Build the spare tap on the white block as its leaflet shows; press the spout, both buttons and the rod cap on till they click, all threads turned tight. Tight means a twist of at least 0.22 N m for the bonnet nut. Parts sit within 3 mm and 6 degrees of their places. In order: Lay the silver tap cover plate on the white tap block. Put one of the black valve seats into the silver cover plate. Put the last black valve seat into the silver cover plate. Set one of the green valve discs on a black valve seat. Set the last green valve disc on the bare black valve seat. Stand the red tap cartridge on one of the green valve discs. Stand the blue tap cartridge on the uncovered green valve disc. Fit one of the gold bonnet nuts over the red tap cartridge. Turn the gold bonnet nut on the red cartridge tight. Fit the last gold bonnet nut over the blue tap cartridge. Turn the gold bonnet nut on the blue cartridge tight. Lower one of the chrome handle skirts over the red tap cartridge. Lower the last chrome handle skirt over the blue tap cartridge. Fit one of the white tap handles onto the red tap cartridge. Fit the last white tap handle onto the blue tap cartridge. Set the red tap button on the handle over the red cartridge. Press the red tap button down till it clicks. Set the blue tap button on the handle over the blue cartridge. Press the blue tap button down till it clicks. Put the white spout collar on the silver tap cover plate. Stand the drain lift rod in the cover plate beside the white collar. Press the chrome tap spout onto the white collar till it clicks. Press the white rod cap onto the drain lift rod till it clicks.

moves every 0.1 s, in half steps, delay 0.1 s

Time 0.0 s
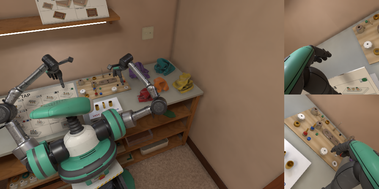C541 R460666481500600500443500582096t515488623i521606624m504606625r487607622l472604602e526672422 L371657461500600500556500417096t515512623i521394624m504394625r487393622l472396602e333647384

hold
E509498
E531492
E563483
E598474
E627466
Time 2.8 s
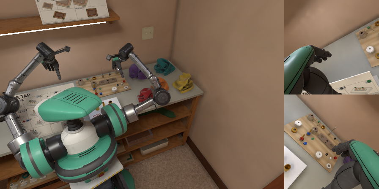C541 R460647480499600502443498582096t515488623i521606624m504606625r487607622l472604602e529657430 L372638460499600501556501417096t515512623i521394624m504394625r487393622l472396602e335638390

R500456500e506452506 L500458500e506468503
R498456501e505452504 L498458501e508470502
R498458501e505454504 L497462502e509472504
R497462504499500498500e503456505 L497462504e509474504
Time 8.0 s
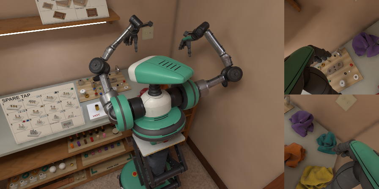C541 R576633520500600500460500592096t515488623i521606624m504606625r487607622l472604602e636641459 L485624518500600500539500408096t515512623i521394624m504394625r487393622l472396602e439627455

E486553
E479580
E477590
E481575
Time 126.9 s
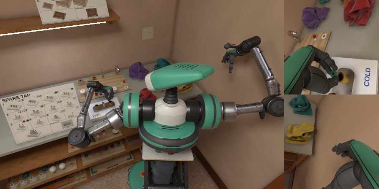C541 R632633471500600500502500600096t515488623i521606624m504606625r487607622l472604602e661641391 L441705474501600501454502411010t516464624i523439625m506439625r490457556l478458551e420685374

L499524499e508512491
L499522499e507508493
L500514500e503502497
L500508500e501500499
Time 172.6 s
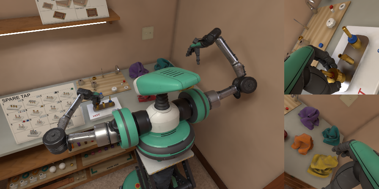C541 R584633494500600500461500592096t515488623i521606624m504606625r487607622l472604602e644641433 L418710464494600502467500406027t516477624i524436625m507433625r490457556l478458550e403664358

L502502501501566498500e493496526
L503502502501540498500
L503502502501518498500
hold
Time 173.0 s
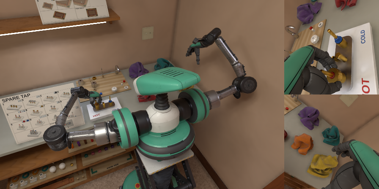C541 R584633494500600500461500592096t515488623i521606624m504606625r487607622l472604602e644641433 L418710464496600504440501420027t517477624i524436625m507434625r490457556l478458550e402664361

hold
L500500500500500500500
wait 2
L502500501
L500500500
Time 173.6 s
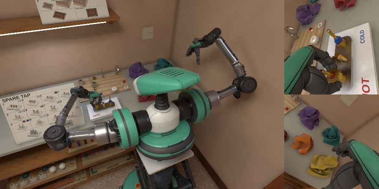C541 R584633494500600500461500592096t515488623i521606624m504606625r487607622l472604602e644641433 L418710464496600504440501420027t517477624i524435625m507434625r490457556l478458550e402664361

hold
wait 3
L502502501500494500500t500484496i498508498m500507498
L503502502498484499500t500501500i500501500m500501500
L502502501498464499500i500499500m500499500
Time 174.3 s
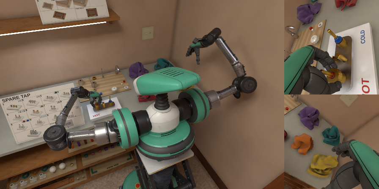C541 R584633494500600500461500592096t515488623i521606624m504606625r487607622l472604602e644641433 L419710464496600504444501417029t516478624i524435625m507433626r490457556l478458550e402664360

L498500499498444499500t501501500i500498500m500498500
L495498497500422500500t501500500i500497500m500498500
L492496498500406500500t501502500i500497500m500498500
L495496497501398498500t500505500i500491500m500492499r500502504l500501503
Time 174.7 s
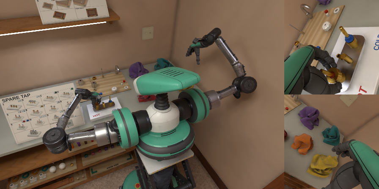C541 R584633495500600500461500592096t515488623i521606624m504606625r487607622l472604602e644641433 L418710464495600501481500402034t516479625i524432625m507430626r490457556l478458550e403664357

L498498499501396498500t499503500i499491500m499492499r500501504
L499498502501392498500i499492499r500502507l501502506
L501498503501388498500i499498500m499499500r500500504l500501503e487492572
L501498503503390499500i500501500r500500504l501502504
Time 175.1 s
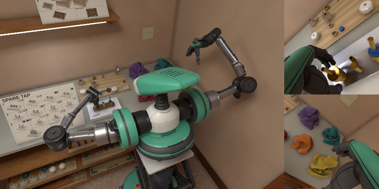C541 R584633494500600500461500592096t515488623i521606624m504606625r487607622l472604602e644641433 L418710463499600499560500420046t516483625i524422625m506422625r490459562l478460556e402663364

L501496503503394499500m500502500r500500502l501501503
L502500501501408498500r500500502
L503500499500426500500i500501500r500500502
L501500498499450502500t499499500l500500501
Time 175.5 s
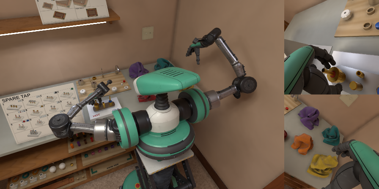C541 R584633495500600500461500592096t515488623i521606624m504606625r487607622l472604602e644641433 L418709464500600501596500472044t516483625i524424625m506424625r490459565l479461559e401663381

Lr500501501
Lr500501501
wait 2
Lt500495500i500505500m500504500
hold
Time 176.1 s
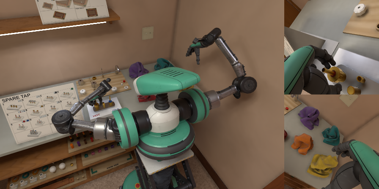C541 R584633495500600500461500592096t515488623i521606624m504606625r487607622l472604602e644641433 L418709464499600500598501482043t515482625i524424625m506424625r490460566l479461559e402663384

Lt500495500i500505500m500504500
Lt500495500i500505500m500504500
Lt500496500i500505500m500504500
Lt500495500i499500500m500504500
Lt500499500i500501500m501500500
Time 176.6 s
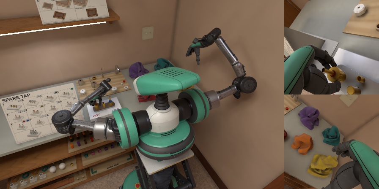C541 R584633495500600500461500592096t515488623i521606624m504606625r487607622l472604602e644641433 L418709464499600500598501482031t515476625i524430626m506431625r490460566l479461559e402663384

Lt501487497i499507498m500505498r500500499l500499499
Lt502477493i499513497m500509497r500500497l501500497
Lt502478493m499510497
L500498500500512500500i499513497m500510497r500500497l501499497
L500498500500534500500r500500497l501499497
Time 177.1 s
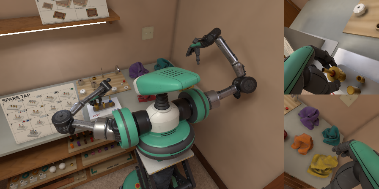C541 R584633495500600500461500592096t515488623i521606624m504606625r487607622l472604602e644641433 L418710464500600500598500479028t515474624i524431625m506431625r490460563l479461556e402663383

L497498501501560498500
L497500501501584498500t502479494i498512497r500500497l500500498
L497500501501602498500
L500500500500614500500t503476493r500499497l500500498
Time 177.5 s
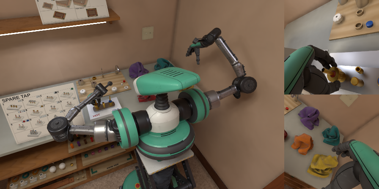C541 R584633494500600500461500592096t515488623i521606624m504606625r487607622l472604602e644641433 L418709464500600500573500432028t515475624i524432625m506432625r490460560l479460554e401664368

L500500500500614500500t503472491i498514496m499511496l500499498
L500500500501610498500t503470489i497515495m499513495r500499498
L500500500501604498500r500499498l500499499
L499500502501600498500l500499499
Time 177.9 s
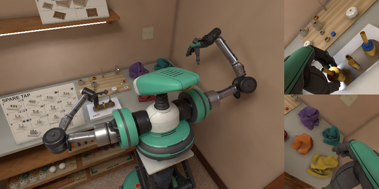C541 R584633494500600500461500592096t515488623i521606624m504606625r487607622l472604602e644641433 L418710464500600500505500400027t515474624i524432625m505432625r490459557l478459552e403664356

L499500502501598498500r500499499
L499498502501590498500
L500498500501576498500e491494537
L502498501500548500500
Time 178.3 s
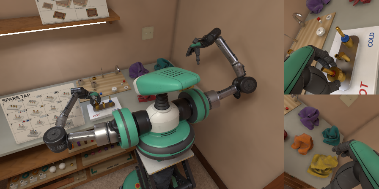C541 R584633495500600500461500592096t515488623i521606624m504606625r487607622l472604602e644641433 L417710464501600500447501415027t515474624i524431625m505432625r490458556l478458551e402664361

L502498501500522500500t502472490m500512495r499499499
Li498515496
Lt502470489i498516495
Lt501476493i499513497m501509497
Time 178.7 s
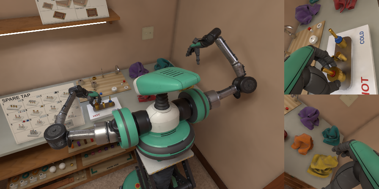C541 R584633494500600500461500592096t515488623i521606624m504606625r487607622l472604602e644641433 L417710464501600500439501421027t515474624i523431625m505432625r490457556l478458551e402663363

Lt501478493
L502498501500498500500t500486496i499508498m500505498
L502498501500490500500t500497500i499501500m499501500
L501500498500478500500t501500500i499499500m499499500
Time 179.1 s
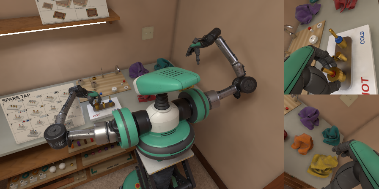C541 R584633495500600500461500592096t515488623i521606624m504606625r487607622l472604602e644641433 L418710464501600500441500419029t514475624i524432625m505432625r490457556l478458551e402663362

L500500500499458502500t501500500i499498500
L499500497499438502500t501500500i500497500m500498500
L501500498499416502500t501502500i500497500m500497500
L501500498500404500500t501507500i500493500m500493500r500501502l500501502
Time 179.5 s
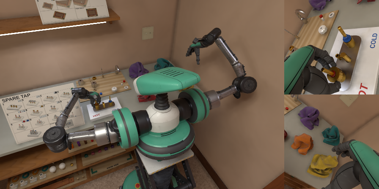C541 R584633495500600500461500592096t515488623i521606624m504606625r487607622l472604602e644641433 L418710464500600499478499402034t515477625i524428626m505429625r490457556l478458551e403664357

L503500499502396501500m501493500r500501504l500501503
L502500501502394501500t500504500i500498500m501496500r501503505l501503504
L502500501499392502500r500501506l501501505
L501500503499388502500
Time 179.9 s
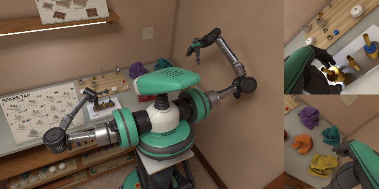C541 R584633494500600500461500592096t515488623i521606624m504606625r487607622l472604602e644641433 L418710464500600500540500408045t515483625i524423626m506423625r490459560l478460554e403664357

L501498503499390502500m500501500r500500504l500500503e489492594
L502498501499398502500
L500498500499414502500r500500502l500500502
L501500498497430501500
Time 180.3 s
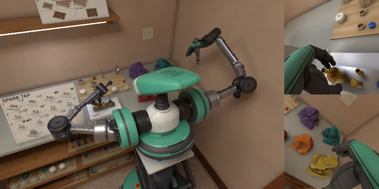C541 R584633495500600500461500592096t515488623i521606624m504606625r487607622l472604602e644641433 L418709464500600501593500464044t515483625i524425626m506424625r490460565l478461558e401663378

L501500498497458501500r500500501l501500501
hold
hold
hold
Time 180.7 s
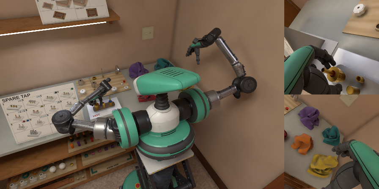C541 R584633495500600500461500592096t515488623i521606624m504606625r487607622l472604602e644641433 L418709464500600500598500482044t515483625i524425626m506424625r490460566l479461559e402663384

Lt500494500i500506500m500505500
hold
Li500506500m500505500
Lt500495500i500501500m500505500
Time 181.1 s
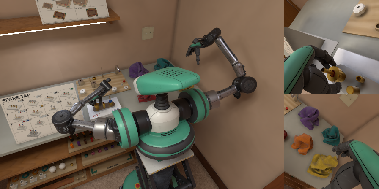C541 R584633495500600500461500592096t515488623i521606624m504606625r487607622l472604602e644641433 L418709464500600500598500482034t515478625i524429626m506428625r490460566l479461559e402663384

Lt500495500m501500500
Lt500495500m500499500
Lt500495499i500505499m500503499
L500500500t501485496i499511498m499510497r500500498l500500498
Lt501480494i498514497m500513496r500500497
Lt501480494i498512497l501500497
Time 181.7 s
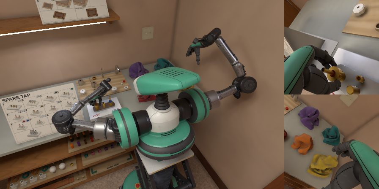C541 R584633495500600500461500592096t515488623i521606624m504606625r487607622l472604602e644641433 L418710464500600500598500482029t516474625i524431626m506430625r490460565l479461558e402663384

L500500500500508500500t501479493i498512497m500512496r500500497
L500500500500528500500r500500497l501499498
L499500497500556500500l500500498
L499500497501582498500i499512497r500500497l500500498
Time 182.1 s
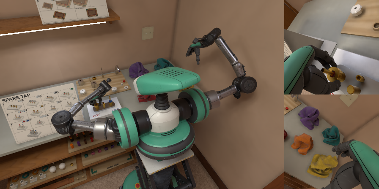C541 R584633495500600500461500592096t515488623i521606624m504606625r487607622l472604602e644641433 L418710464500600500597500474028t515474624i524431626m506431625r490460562l479461556e402663382

L499500497501600498500t502477493m500512496l500500498
L499500497499612497500t502474491i498514496m500513495r500499497l500499498
L498500499500614500500t502470489i498516495m500515494l500499498
L498500499501610498500r500499498l500499498
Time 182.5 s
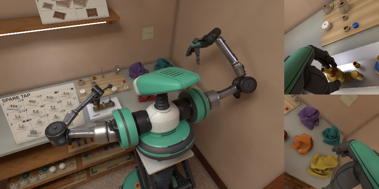C541 R584633494500600500461500592096t515488623i521606624m504606625r487607622l472604602e644641433 L418710464500600499553499415028t516474624i524432626m506431625r490459558l479460553e402664360

L498500499501604498500
L498500499501602498500r499499499l500499499
L498500499501600498500
L500500500501592498500
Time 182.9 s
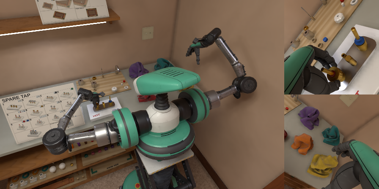C541 R584633495500600500461500592096t515488623i521606624m504606625r487607622l472604602e644641433 L418710464499600500483499401027t516474624i525432625m506431625r490458557l478459551e403664357

L500500500499578497500r500499499e491498537
L500500500499554497500
hold
hold
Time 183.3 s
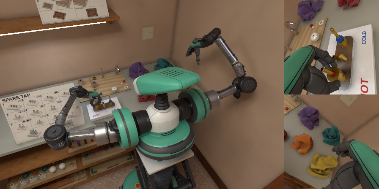C541 R584633495500600500461500592096t515488623i521606624m504606625r487607622l472604602e644641433 L418710464500600500440500420027t515474624i525432625m506431625r490458556l478458551e402664363

L501498498500500500500
Lt503472490i497515496m499514495
L501500498500496500500t501486496i498507498m500507498
L500500500500490500500t501500500i501500500m501500500
L500500500500472500500t500501500i500499500m501499500
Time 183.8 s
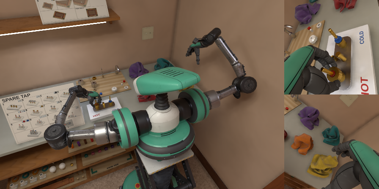C541 R584633495500600500461500592096t515488623i521606624m504606625r487607622l472604602e644641433 L418710464500600500441500419028t515474624i524432625m506431625r490458556l478458551e402664362

L500500500500452500500t501501500i500498500m500498500
L501500498499430502500t501501500i500498500
L500500500499412502500t501503500i500497500m500497500
L500500500500400500500t501508500i499493500m500494500r500502503l500501503
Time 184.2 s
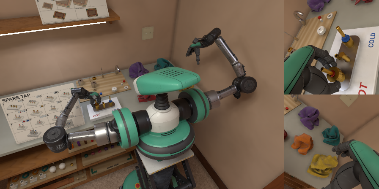C541 R584633495500600500461500592096t515488623i521606624m504606625r487607622l472604602e644641433 L418710464500600499475499403033t515477624i525429626m506428625r490458556l478458551e403664357

L502500501502396501500t500506500i499494500m500494500r500502506
L502498501501394503500i499497500m500497500r500502506l501502506
L502498501501390503500m500501500r500500503e488494561
L501498503502388501500r500500502l500500503
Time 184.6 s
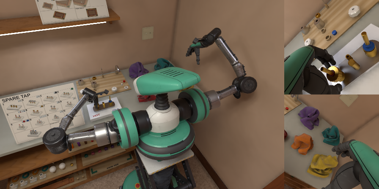C541 R584633494500600500461500592096t515488623i521606624m504606625r487607622l472604602e644641433 L418710463500600499536499407045t515483624i524423626m506423625r490460561l478460554e403664358

L501498503501392503500t500499500m500501500r500500502l500500502
L502500501499402502500l500500502
L500498500497418501500r500500502
L501498498497440501500r500500502e505494564
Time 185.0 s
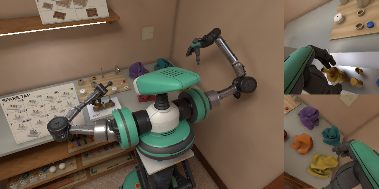C541 R584633495500600500461500592096t515488623i521606624m504606625r487607622l472604602e644641433 L418710464500600501589500455043t515482624i524424626m506424625r490460564l478460558e401663375

L501498498497466501500
hold
hold
hold
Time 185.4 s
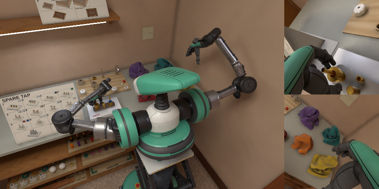C541 R584633495500600500461500592096t515488623i521606624m504606625r487607622l472604602e644641433 L418710464500600500598500482043t515482624i524424626m506424625r490460566l478460559e402662384

Lt500496500i500505500m500504500
Lt500495500i500506500m500505500
L500500500i500506500m500505500
Lt500496500i500506500m500505500
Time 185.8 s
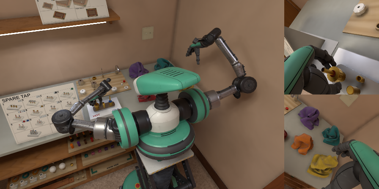C541 R584633495500600500461500592096t515488623i521606624m504606625r487607622l472604602e644641433 L418710464500600500598500482036t515479624i524428626m506428625r490460566l478460559e402662384

Lt500496500i500506500m500505500
Lt499496500i500501500m500500499
Lt500498499i499503499m500502499
Lt501486497i499509498m500507498r500500498l500500499
Lt502476492i498515496m499513496r500500497l501500497
Lt502471490i498517495m499515495
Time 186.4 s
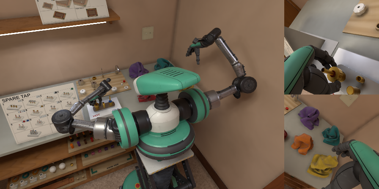C541 R584633495500600500461500592096t515488623i521606624m504606625r487607622l472604602e644641433 L418710464500600500598500482030t515475624i524431626m506430625r490460565l478460559e402662384

L502500501500506500500r500500497
L500500500500526500500t502472490i497517495m500515495r500500497l500500498
L500500500501550498500l500500498
L498500499501576498500r500500497l500500498
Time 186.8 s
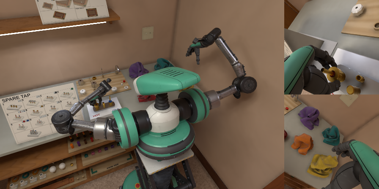C541 R584633495500600500461500592096t515488623i521606624m504606625r487607622l472604602e644641433 L418710464500600500597500475028t515474624i524432626m505431625r490460562l479460556e402663382

L498500499499596497500i498517495l500499498
L499500497498610499500t503471490r500499497l500499498
L499502497501616498500
L498502499501612498500l500499498
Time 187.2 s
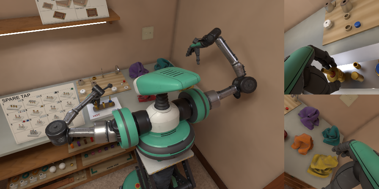C541 R584633495500600500461500592096t515488623i521606624m504606625r487607622l472604602e644641433 L418710464500600499556499417028t515475624i524432626m506432625r490460558l478459553e402664361

L498500499501604498500
L498502499501600498500r500499499
L498502499501600498500
L498500499499594497500
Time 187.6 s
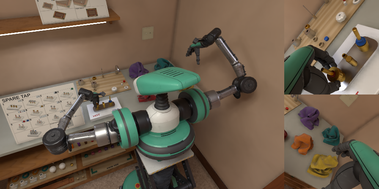C541 R584633495500600500461500592096t515488623i521606624m504606625r487607622l472604602e644641433 L418710464499600500486500401028t516475624i524432626m506432625r490459557l478459551e403664357

L498500499499582497500r499499499
L500500500499560497500e492496535
L500500500499530497500
hold
